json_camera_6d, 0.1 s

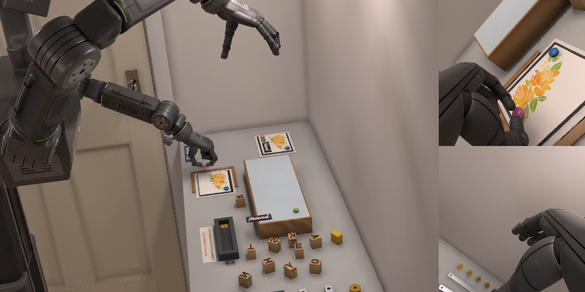R 60 -189 1449, 11 88 46, 99 -13 2, 81, tips 13 -10 103, 18 89 104, 3 90 105, -11 90 102, -24 88 86. L -43 63 2208, 11 88 47, -99 8 9, 4, tips 15 -26 90, 15 -48 92, 5 -37 55, -8 -36 49, -18 -34 44. Base. Camera 1114, -11 -88 -46
{"right": {"position": [0.060, -0.189, 1.449], "rotation": [-0.074, -0.458, 0.886, 0.992, -0.128, 0.016], "gripper": 0.081, "thumb": [0.013, -0.010, 0.103], "index": [0.018, 0.089, 0.104], "middle": [0.003, 0.090, 0.105], "ring": [-0.011, 0.090, 0.102], "little": [-0.024, 0.088, 0.086]}, "left": {"position": [-0.043, 0.063, 2.208], "rotation": [-0.043, 0.472, -0.881, -0.993, 0.079, 0.091], "gripper": 0.004, "thumb": [0.015, -0.026, 0.090], "index": [0.015, -0.048, 0.092], "middle": [0.005, -0.037, 0.055], "ring": [-0.008, -0.036, 0.049], "little": [-0.018, -0.034, 0.044]}, "base": [0.000, 0.000, 0.000]}

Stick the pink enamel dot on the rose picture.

{"right": {"position": [0.060, -0.188, 1.449], "rotation": [-0.074, -0.459, 0.886, 0.991, -0.129, 0.016], "gripper": 0.081, "thumb": [0.013, -0.010, 0.103], "index": [0.018, 0.089, 0.104], "middle": [0.003, 0.090, 0.105], "ring": [-0.011, 0.090, 0.102], "little": [-0.024, 0.088, 0.086]}, "left": {"position": [-0.050, 0.080, 2.228], "rotation": [-0.042, 0.474, -0.879, -0.993, 0.077, 0.089], "gripper": 0.000, "thumb": [0.016, -0.031, 0.088], "index": [0.016, -0.044, 0.090], "middle": [0.005, -0.037, 0.055], "ring": [-0.008, -0.035, 0.049], "little": [-0.018, -0.034, 0.045]}, "base": [0.000, 0.000, 0.000]}
